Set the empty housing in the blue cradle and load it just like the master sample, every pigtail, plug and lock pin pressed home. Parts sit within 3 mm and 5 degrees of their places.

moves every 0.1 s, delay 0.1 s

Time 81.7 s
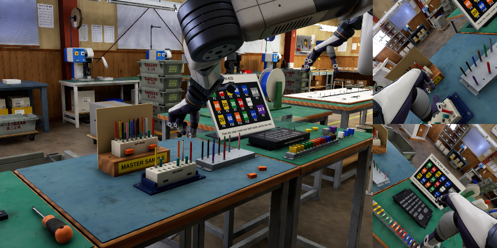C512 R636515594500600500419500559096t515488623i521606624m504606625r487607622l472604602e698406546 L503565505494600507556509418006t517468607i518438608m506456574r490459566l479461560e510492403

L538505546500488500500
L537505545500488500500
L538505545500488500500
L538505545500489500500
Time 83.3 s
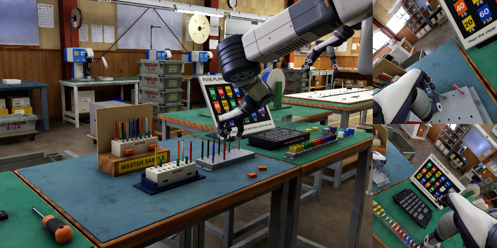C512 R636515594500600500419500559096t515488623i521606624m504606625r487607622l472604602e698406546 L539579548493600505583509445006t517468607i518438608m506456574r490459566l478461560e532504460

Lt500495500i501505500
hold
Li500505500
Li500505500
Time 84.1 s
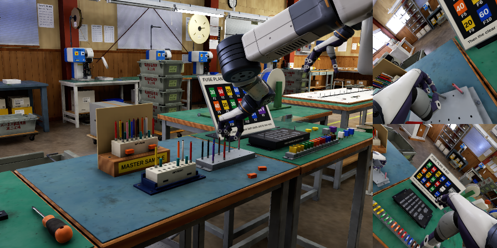C512 R636515594500600500419500559096t515488623i521606624m504606625r487607622l472604602e698406546 L539578548493600505583509445000t517464607i519446608m506456574r490459566l479461560e532504460

L499499500t502486490i503512490
L500491500t502487493i502511493m500500497r500500497l501500497
L500481500i502511494m500500497r500500497l501500497
L500467500t501492497i501507497m500500497r500500497
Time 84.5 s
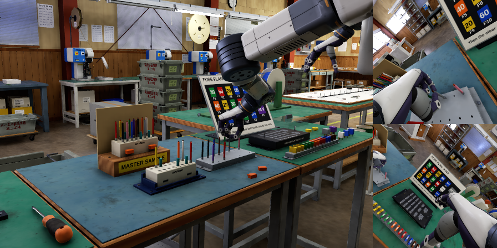C512 R636515594500600500419500559096t515488623i521606624m504606625r487607622l472604602e698406546 L539576548493600505583509445000t518463605i519447607m506456571r490460563l479461557e531504460

L498458498t501495498i501505498m500500497r500500497l500500498
L491454489m500500497r500500497l500500498
L484459477t501493496i501507496m500500497l500499498
L474471464t501491495i501508495m500500497r500499497l500499498
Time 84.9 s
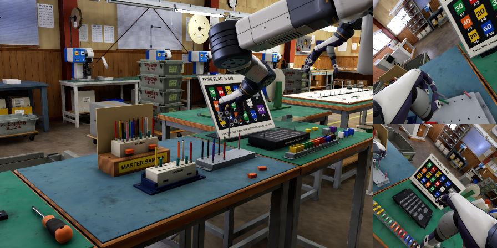C512 R636515594500600500419500559096t515488623i521606624m504606625r487607622l472604602e698406546 L536559544493600505583509445000t518463606i519447607m507456566r490460559l479461553e523494455

L469484456t501490494i501510494m500500497
L466491451t501488493i502511493m500499498l500499499e474492450
L467493451t502487492i501512492m500499498r499499499
L467493452t503486492i500513491l500499499
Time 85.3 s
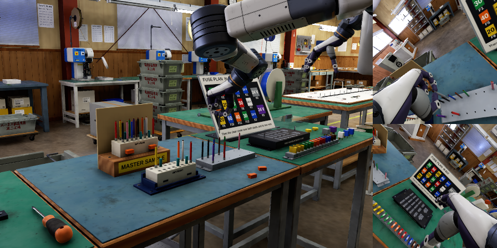C512 R635515594500600500419500559096t515488623i521606624m504606625r487607622l472604602e698406546 L524554526493600505583509445000t517463606i521447608m507455563r490459557l479460552e512489436

L467493452t503485492i501514491r500499499l500499499
L466493452r500499499
L466493451t502487493i502512493
L467493452t502492495i501508495r500499499l500499500
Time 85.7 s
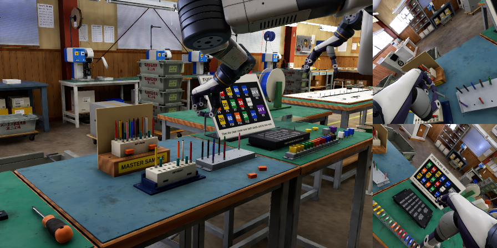C512 R636515594500600500419500559096t515488623i521606624m504606625r487607622l472604602e698406546 L512551510493600505583509445000t517462606i519447608m507455563r490458556l478459551e508485420

L467494452t502494496i501507496
L469501455500499500500
L472512459i501506497
L482526474t501493497
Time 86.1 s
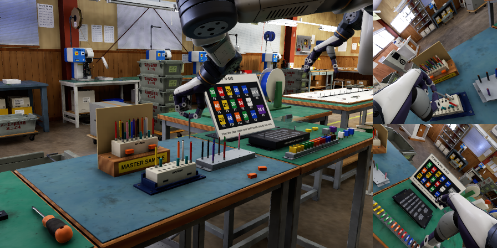C512 R636515594500600500419500559096t515488623i521606624m504606625r487607622l472604602e698406546 L499551490493600505583509445000t518463606i519447608m507455562r490457556l478458551e508481395

L491535488
L499533498t501492496i501507496
L500524501t501493497i501506497
L500511501
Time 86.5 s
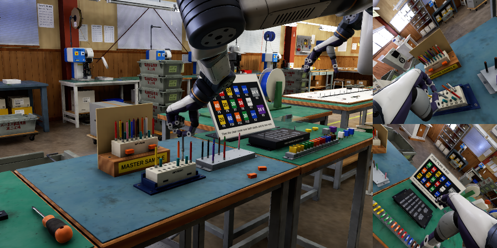C512 R635515594500600500419500559096t515488623i521606624m504606625r487607622l472604602e698406546 L496563487493600505583508445000t518463606i519447608m507455562r490457556l478458551e509486393

hold
Li501506496
L500500500
hold
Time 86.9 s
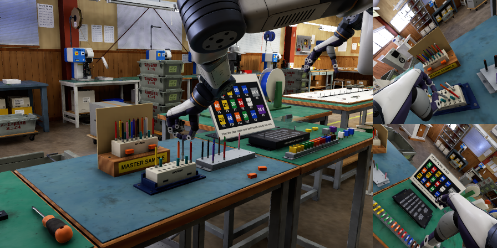C512 R636515594500600500419500559096t515488623i521606624m504606625r487607622l472604602e698406546 L497564486493600505583509445000t518463606i519447608m507455562r490457556l478458551e510486394

L500503501501500500500
L499508500502500501500
L500512499502500502500
L500512499
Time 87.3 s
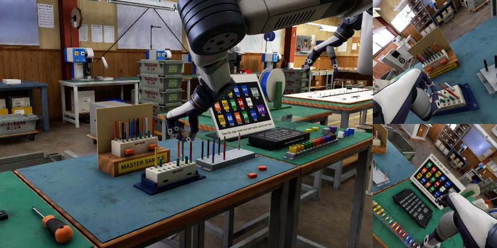C512 R636515594500600500419500559096t515488623i521606624m504606625r487607622l472604602e698406546 L496566487492599506583510446000t518463606i519447608m507455562r490457556l478458551e510487394

L500508500
L500504500
Lt502492496i502508496
Lt502490495i502509495
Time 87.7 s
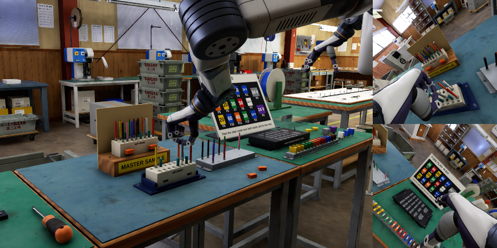C512 R636515594500600500419500559096t515488623i521606624m504606625r487607622l472604602e698406546 L496568487491599507583512446000t518463606i519447607m507455562r490457556l478458551e510489394

Lt502489494i502511494
Lt502486493i501513492
L500501499t502485492i502514491
L501499499
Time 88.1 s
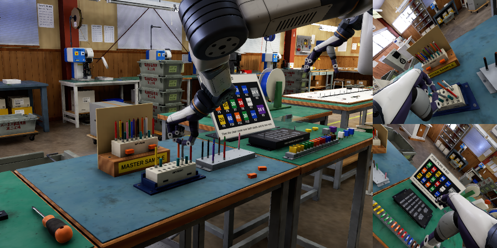C512 R636515594500600500419500559096t515488623i521606624m504606625r487607622l472604602e698406546 L496568487491599507583512446000t518462606i519447608m507455562r490457556l478458551e510489394

L501501499
L500503500t503487492i503513492
Lt502492495i502508495
Lt502491495i502509495
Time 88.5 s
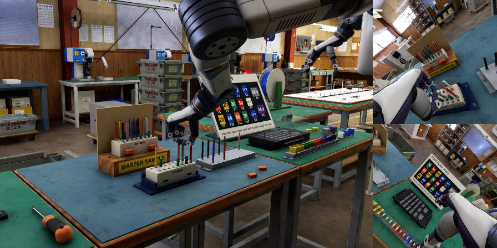C512 R636515594500600500419500559096t515488623i521606624m504606625r487607622l472604602e698406546 L497568487491599507583512446000t518462606i520447608m507455562r490457556l478458551e510489394

Lt502489494i502511493
L500503500t502487493i500513492
Lt502486492i500514491
L500500499t503485492
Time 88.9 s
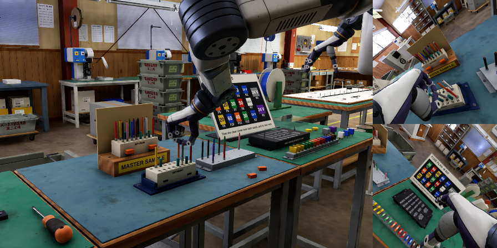C512 R636515594500600500419500559096t515488623i521606624m504606625r487607622l472604602e698406546 L497568487491599507583512446000t518462606i519447608m507455562r490457556l478458551e510489394

L500495500
L499490500
L499488501t502489494i502510494
L499491500t501494496i501507496
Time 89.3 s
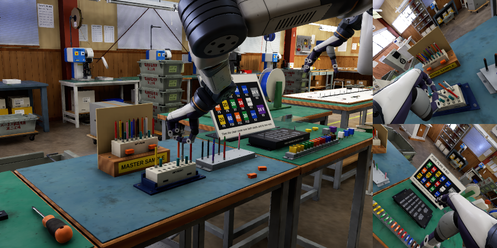C512 R635515594500600500419500559096t515488623i521606624m504606625r487607622l472604602e698406546 L496565486491599507583511445000t518462606i519447608m507455562r490457556l478458551e510488393

hold
hold
hold
L500503500498501499500
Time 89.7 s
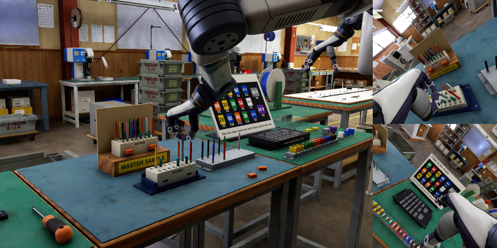C512 R636515594500600500419500559096t515488623i521606624m504606625r487607622l472604602e698406546 L496564487491599507583511446000t518463606i519447608m507455562r490457556l478458551e510487393

L500505499496501498500
L500506499496500498500
L499507499497500499500
L500509500498500500500
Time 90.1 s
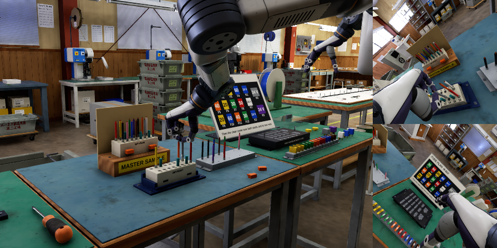C512 R636515594500600500419500559096t515488623i521606624m504606625r487607622l472604602e698406546 L496566486493600503583507445000t518463606i519447608m507455562r490457556l478458551e510487394

L500510500
hold
hold
hold
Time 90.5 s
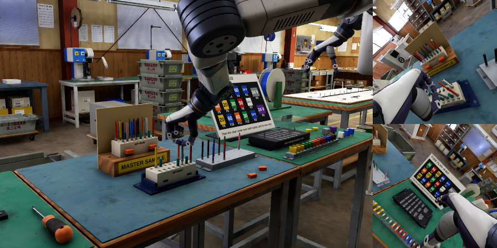C512 R636515594500600500419500559096t515488623i521606624m504606625r487607622l472604602e698406546 L496568486493600501583507444000t518463606i519447608m507455562r490457556l478458551e510488395

L500504500t502491496i502508495
L500507500
L500510499t502489495i502510494
L501512499t502487493i500512492
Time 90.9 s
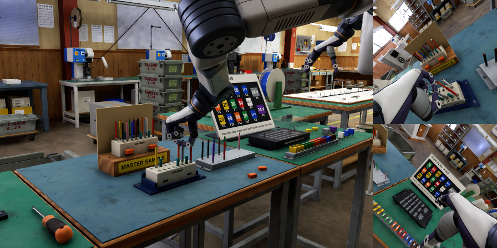C512 R636515594500600500419500559096t515488623i521606624m504606625r487607622l472604602e698406546 L496570486493600502583507445000t518463606i522447608m507455562r490457556l478458551e510489396

L501512499t503485492i501514491
L501512499t503483490i503515490e500502504
L500511498t503481489i504516489
L499508499t503480488i504518487
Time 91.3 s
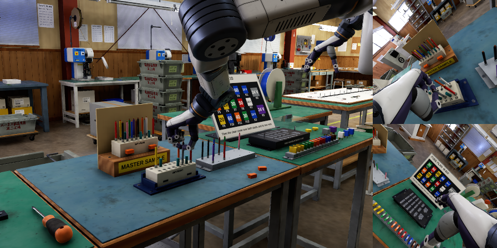C512 R636515594500600500419500559096t515488623i521606624m504606625r487607622l472604602e698406546 L496572486492600502583507444000t519462605i519447607m507455562r490457556l478458551e510490396

L499501500t502482489i504516489
L500492502t501484490i503515490
L501491502t501489493i502509494m500500502r500501502l501501502
Lt500500499i500497499m500501507r500502506l500501503
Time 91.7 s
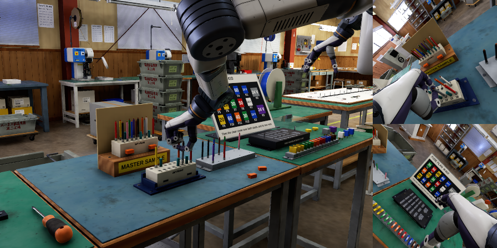C512 R635515594500600500419500559096t515488623i521606624m504606625r487607622l472604602e698406546 L496571486493600501583507444000t519460605i520450606m507455563r490457556l478458551e510489396

Lt499508501i498489501m500500507r500502509l501503507
Lt499509502i498488502m500501509l500502504
Lt499509502l500501502
Lr500500502l500500502
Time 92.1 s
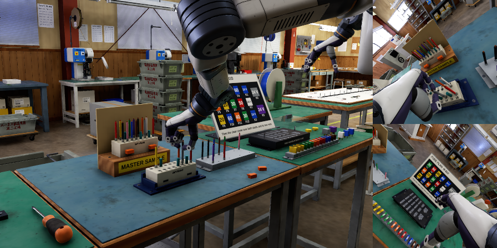C512 R636515594500600500419500559096t515488623i521606624m504606625r487607622l472604602e698406546 L496571486493600501583507444005t518468607i518438608m507457573r490459565l478461557e510489396

Lt500501500l501501503
hold
Ll500500501
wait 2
L500491500
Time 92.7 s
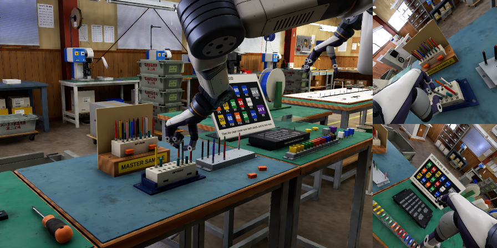C512 R636515594500600500419500559096t515488623i521606624m504606625r487607622l472604602e698406546 L496571486493600501583507444007t517469607i518438608m507457574r490460566l478461559e510489396

L500483500
L500479500502500501500
L501483500503500501500
L501490500504500502500
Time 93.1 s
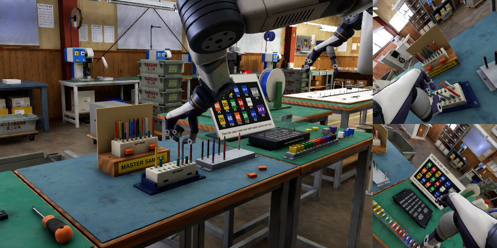C512 R636515594500600500419500559096t515488623i521606624m504606625r487607622l472604602e698406546 L496564486492600504583509445007t517469607i518438608m507457574r490460566l478461559e509486394

L501496501503500502500
L502500500502500501500
L501500501
hold
